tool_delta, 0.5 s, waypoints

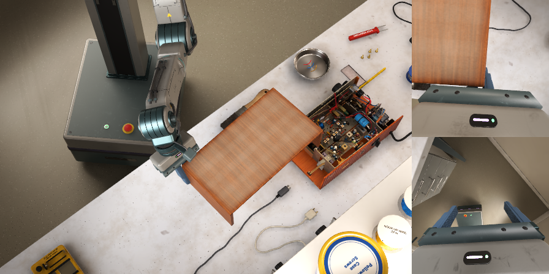R -714 1300 574, 0 100 0, -99 0 10, 110. L -82 1342 559, 30 91 -28, -74 5 -67, 8. Camera 1474, -2 89 45, 100 3 0

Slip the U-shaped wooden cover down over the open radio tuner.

R500499500500500500500 L519294522502503505492
